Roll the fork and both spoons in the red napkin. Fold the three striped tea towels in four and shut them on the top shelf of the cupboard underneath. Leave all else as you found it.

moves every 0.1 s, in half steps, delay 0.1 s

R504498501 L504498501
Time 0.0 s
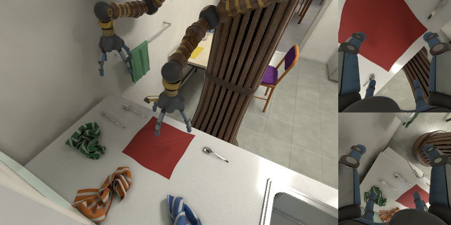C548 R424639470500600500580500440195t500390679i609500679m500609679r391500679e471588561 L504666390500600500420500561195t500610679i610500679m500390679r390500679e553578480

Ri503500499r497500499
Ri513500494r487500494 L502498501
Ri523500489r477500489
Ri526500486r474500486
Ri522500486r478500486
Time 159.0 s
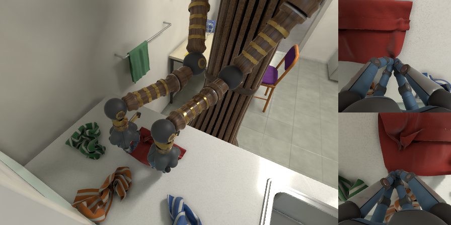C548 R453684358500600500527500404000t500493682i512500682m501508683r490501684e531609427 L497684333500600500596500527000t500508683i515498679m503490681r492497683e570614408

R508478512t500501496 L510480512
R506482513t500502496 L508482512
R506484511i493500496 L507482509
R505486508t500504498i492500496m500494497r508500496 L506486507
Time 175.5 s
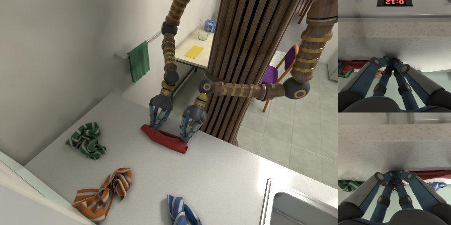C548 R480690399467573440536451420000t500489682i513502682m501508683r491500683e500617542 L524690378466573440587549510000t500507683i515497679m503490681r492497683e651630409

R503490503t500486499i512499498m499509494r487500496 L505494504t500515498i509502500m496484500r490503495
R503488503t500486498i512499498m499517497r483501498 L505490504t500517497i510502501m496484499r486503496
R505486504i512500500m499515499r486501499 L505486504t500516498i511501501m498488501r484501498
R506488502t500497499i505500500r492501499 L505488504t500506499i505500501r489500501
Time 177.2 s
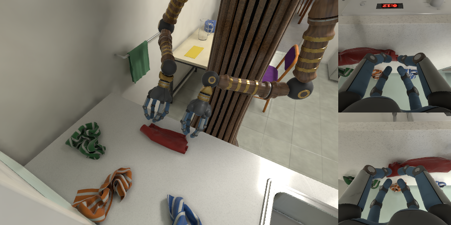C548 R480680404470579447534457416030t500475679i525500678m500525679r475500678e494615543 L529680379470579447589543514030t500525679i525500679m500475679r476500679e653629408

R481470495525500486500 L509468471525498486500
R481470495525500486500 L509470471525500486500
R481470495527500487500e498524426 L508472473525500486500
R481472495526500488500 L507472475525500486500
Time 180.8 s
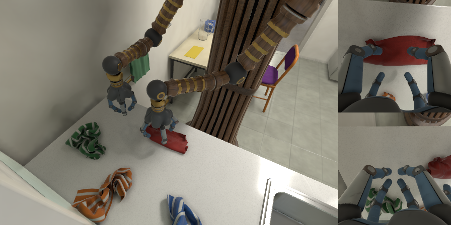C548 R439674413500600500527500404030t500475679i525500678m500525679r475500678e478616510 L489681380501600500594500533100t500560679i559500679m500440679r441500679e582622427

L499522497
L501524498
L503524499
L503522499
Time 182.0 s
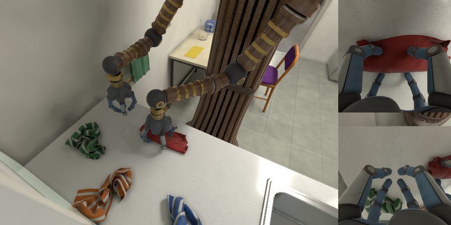C548 R439674413500600500527500404030t500475679i525500678m500525679r475500678e478616510 L489691379501600500594500533100t500560679i559500679m500440679r441500679e582622426

Lt500494500i495500500m500505500r505500500
hold
Lr505500500
Lt500494500i495500500m500505500r505500500
Lt500494500i495500500m500505500r505500500
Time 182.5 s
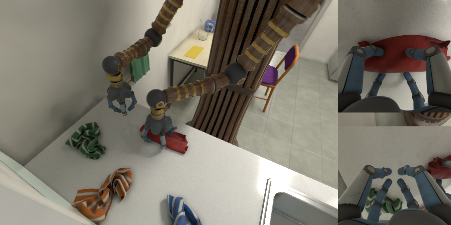C548 R439674413500600500527500404030t500475679i525500678m500525679r475500678e478616510 L489691379501600500594500533090t500554679i555500679m500445679r445500679e582622426

Lt500494500i495500500m500505500r505500500
Lt500494500i495500500m500505500r505500500
Lt500494500i495500500m500505500r505500500
Lt500494500i495500500m500505500r505500500
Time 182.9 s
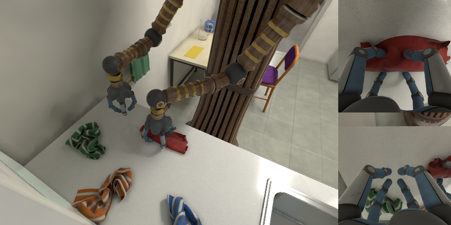C548 R439674413500600500527500404030t500475679i525500678m500525679r475500678e478616510 L489691379501600500594500533077t500546679i550500679m500450679r451500679e582622426

Lt500494500i495500500m500505500r505500500
Lt500494500i495500500m500505500r505500500
Lt500494500i495500500m500505500r505500500
Lt500494500i495500500m500505500r505500500
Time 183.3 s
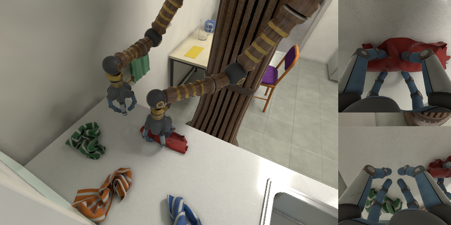C548 R439674413500600500527500404030t500475679i525500678m500525679r475500678e478616510 L489691379501600500594500533064t500539679i545500679m500455679r457500679e582622426

Lt500494500i494500500m500505500r505500500
Lt500494500i494500500m500505500r506500500
Lt500494500i494500500m500505500r506500500
Lt500494500i494500500m500506500r506500500
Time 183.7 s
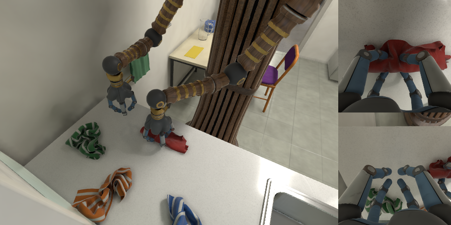C548 R439674413500600500527500404030t500475679i525500678m500525679r475500678e478616510 L489691379501600500594500533052t500532679i539500679m500460679r462500679e582622426

Lt500494500i494500500m500506500r506500500
Lt500494500i493500500m500506500r506500500
Lt500494499i493499499m500506499r506500499
Lt500494499i493499499m500506499r506500499
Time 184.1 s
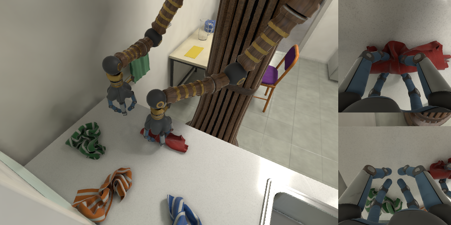C548 R439674413500600500527500404030t500475679i525500678m500525679r475500678e478616510 L489691379500600500594500533039t500525679i534501680m500466679r469500679e582622426

Lt500494499i493499499m500506499r506500499
Lt500495500i493500499m501506500r506500500
Lt500495500i493499499r506500500
Lt500495500i493499499m501506499r506501499
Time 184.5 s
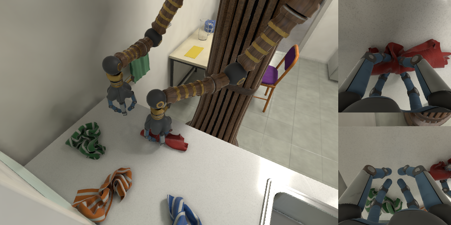C548 R439674413500600500527500404030t500475679i525500678m500525679r475500678e478616510 L489691379500600500594500533029t500519679i528501680m499470680r473499680e582622426

Lt500494500i493499499m501507499r508501499
Lt500493499i497499499m501508499r508501499
Lt500497498i496499498m501504498r504501498
Lt500493496i490499496m501509496r510501495
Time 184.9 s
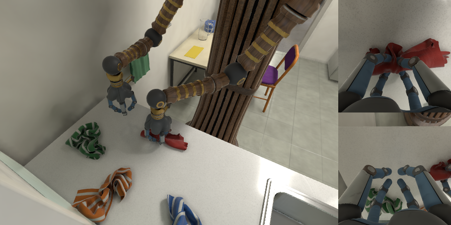C548 R439674413500600500527500404030t500475679i525500678m500525679r475500678e478616510 L489691379500600500594500533024t500516681i527501681m499472681r475498681e582622426

Lt500490495i484499494m501514494r514502493
Lt500491496i487499495m502512495r512502495
Lt500493497i490498496m502510496r510502496
Lt500497498i493497497m503507497r506502497
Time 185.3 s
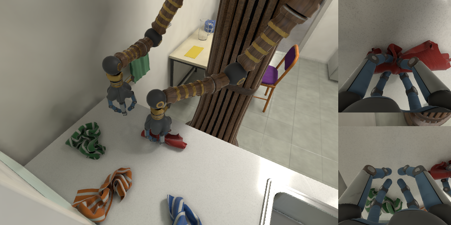C548 R439674413500600500527500404030t500475679i525500678m500525679r475500678e478616510 L488691379500600500594500533018t500512679i523504679m497475679r480498679e582622426

hold
hold
hold
hold
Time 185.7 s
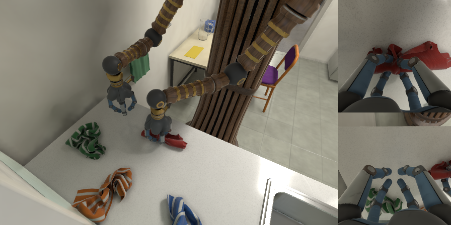C548 R439674413500600500527500404030t500475679i525500678m500525679r475500678e478616510 L489691379500600500594500533018t500512678i522504679m497475679r480499679e582622426

Lt500496499
hold
Lm503508497
Lt500496498i493496497
Lr507502497
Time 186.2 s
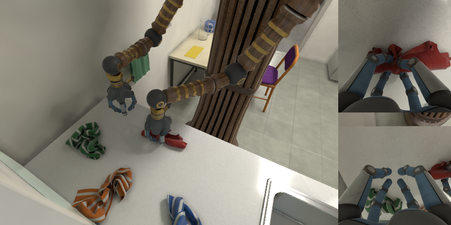C548 R439674413500600500527500404030t500475679i525500678m500525679r475500678e478616510 L489691379500600500594500533018t500512679i522504679m497475679r480498679e582622426

hold
Li492496497m503509496
hold
hold
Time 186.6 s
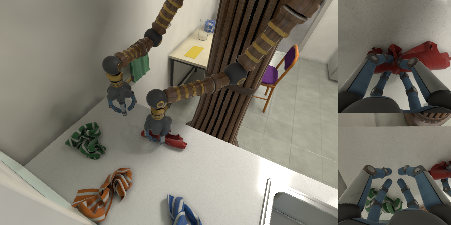C548 R439674413500600500527500404030t500475679i525500678m500525679r475500678e478616510 L489691379500600500594500533018t500512679i522504679m497475680r480498679e582622426

L502494501t500495497i492496496r508502496
L502488501i492496496m503510496
L502482501t500496498i493496497m503508497r507502497e491496507
L504478501t500498499i494496498m503507497r505502498
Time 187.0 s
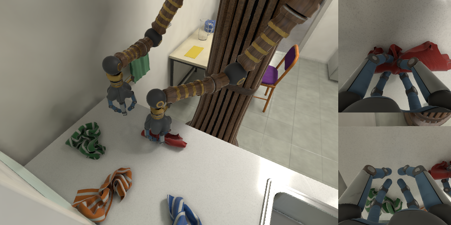C548 R439674413500600500527500404030t500475679i525500678m500525679r475500678e478616510 L488690379500600500594500533017t500511678i521504679m497475680r480498679e582622426

L504474501t500497499
L503474499t500496498i493496497m503509496r507502497
L502476501i492496496m503510496r508502496
L502476501t500495497i490496495m503511495r509502495
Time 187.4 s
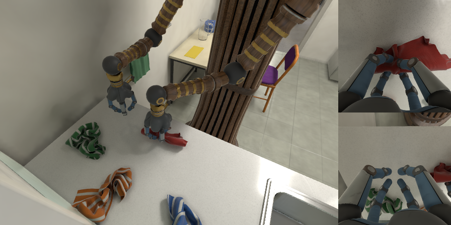C548 R439674413500600500527500404030t500475679i525500678m500525679r475500678e478617510 L489686379500600500594500533017t500511679i522504679m497474680r480498679e582622427

L504474501t500494497m503512495r510502495
L504476501t500493496i488496494m503513494r511502494
L502476501
L502476501
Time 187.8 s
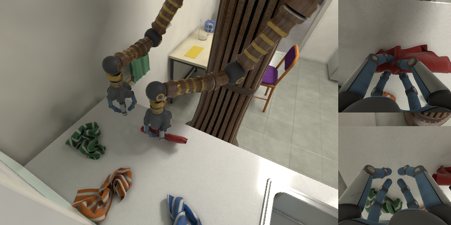C548 R439674413500600500527500404030t500475679i525500678m500525679r475500678e478617510 L489681379500600499594500533016t500511678i521505679m497475679r481498679e581622427

L504478501
L504482500
L504486500
L502490501
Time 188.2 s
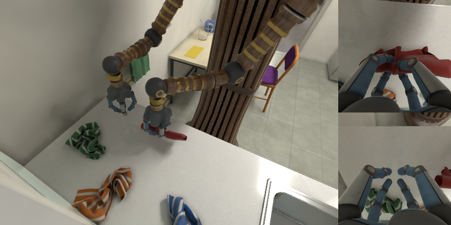C548 R439674413500600500527500404030t500475679i525500678m500525679r475500678e478617510 L489676379500600499594500533013t500509677i520505678m496477679r482497678e581621427

hold
hold
hold
hold
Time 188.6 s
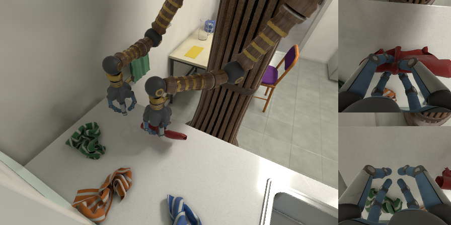C548 R439674413500600500527500404030t500475679i525500678m500525679r475500678e478617510 L488676379500600500594500533013t500509677i520505678m496477679r482497678e580621427

hold
hold
hold
hold
hold
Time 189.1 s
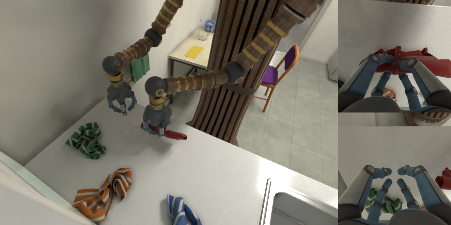C548 R439674413500600500527500404030t500475679i525500678m500525679r475500678e478617510 L488676379500600500594500533013t500509677i520505678m496477679r482497678e580621427

hold
hold
hold
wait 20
L516496491499496502500
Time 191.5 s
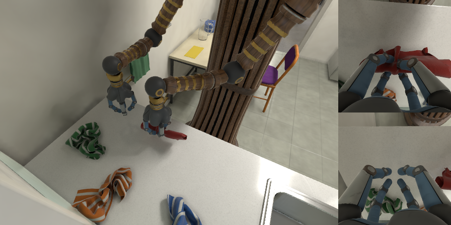C548 R439674413500600500527500404030t500475679i525500678m500525679r475500678e478617510 L488676379500600500594500533012t500509677i520505678m496477679r482497678e580621427

L531496482497490501500
L541496477496484500500
L542494475496480500500
L545494472495478502500
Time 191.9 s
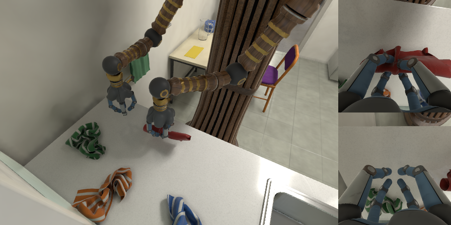C548 R439674413500600500527500404030t500475679i525500678m500525679r475500678e478617510 L493675375500600498592501539012t500509677i520505678m496477679r482497678e584623426

L546494470493478502500
L548496469494478500500e526510499
L547496471494478500500e526508499
L549496472493478502500e529510496
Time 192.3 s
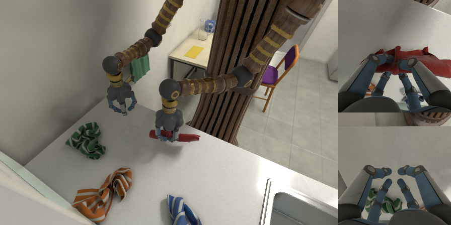C548 R439674413500600500527500404030t500475679i525500678m500525679r475500678e478617510 L502674370499600493585504552012t500509677i520505678m496477679r482497678e592626425

L550496470493478502500
L551496468496478500500
L548496469496478500500
L548494469493478502500
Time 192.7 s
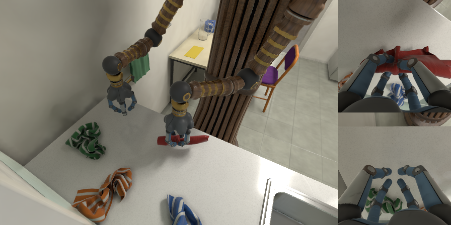C548 R439674413500600500527500404030t500475679i525500678m500525679r475500678e478617510 L513674362500599488574508567012t500509677i520505678m496477679r482497678e600629424

L548496469493480502500
L547496471494480500500
L548496469494478500500
L548498469493478497500
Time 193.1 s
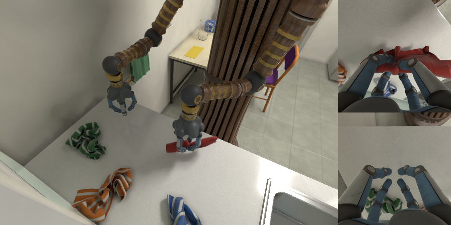C548 R439674413500600500527500404030t500475679i525500678m500525679r475500678e478617510 L523673355502599484562512578012t500509677i520505678m496478679r483497678e607630422

L548498469491480495500
L548498469491480495500
L548500469491480495500
L549500467491480495500
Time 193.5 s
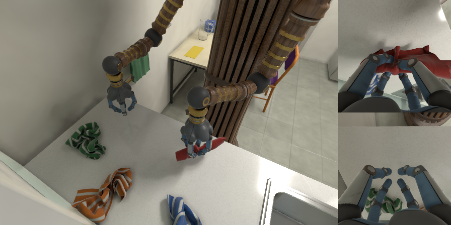C548 R439674413500600500527500404030t500475679i525500678m500525679r475500678e478617510 L533673348507597479549515586012t500509677i520505678m496478678r483497677e612631420

L548500469491480495500
L548500469491478495500
L548500469492478493500
L549500467492480493500
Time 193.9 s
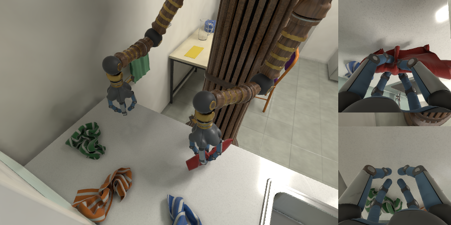C548 R439674413500600500527500404030t500475679i525500678m500525679r475500678e478617510 L544673341515595474536519591012t500509677i520505678m496478678r483497677e615632419

L546500468491480495500
L548500469491480495500
L548500469491480495500
L549500467491480495500
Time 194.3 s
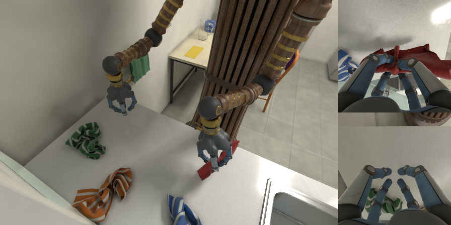C548 R439674413500600500527500404030t500475679i525500678m500525679r475500678e478617510 L554674334523593472522523595012t500509677i520505678m496478678r483497677e617632418

L547498467491480495500
L546498468491480495500
L546500468491478495500
L549500467491478495500
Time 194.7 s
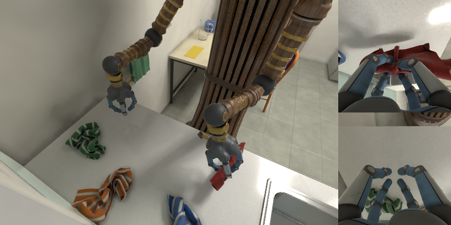C548 R439674413500600500527500404030t500475679i525500678m500525679r475500678e478617510 L564674326532590470509528595011t500509677i519505678m497479678r483497677e617632417

L548500469489480494500
L548500469489480494500
L548500469491480495500e480496501
L549500467491480495500e476496502
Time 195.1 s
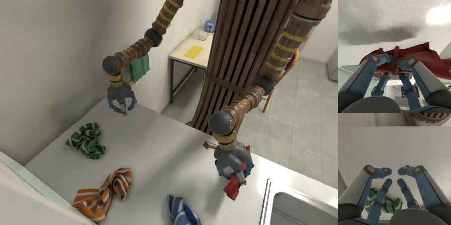C548 R439674413500600500527500404030t500475679i525500678m500525679r475500678e478617510 L575674319540586470495535594011t500509677i519504678m497479678r483497677e616632416

L546502468491480495500e477496500
L549502467491482495500e480498497
L551504468490484492500e484498496
L549506472491490490500e493498495
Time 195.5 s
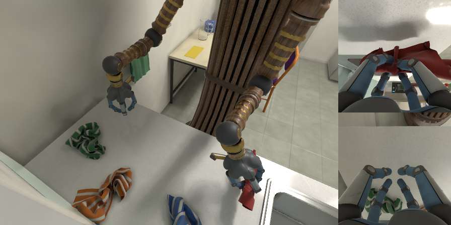C548 R439674413500600500527500404030t500475679i525500678m500525679r475500678e478617510 L585674312548583472482541590011t500509677i519504678m497479678r483497677e612631416

L549506474492498488500e501500496
L543506476494502489500
L539506481495500492500
L534506483494500493500
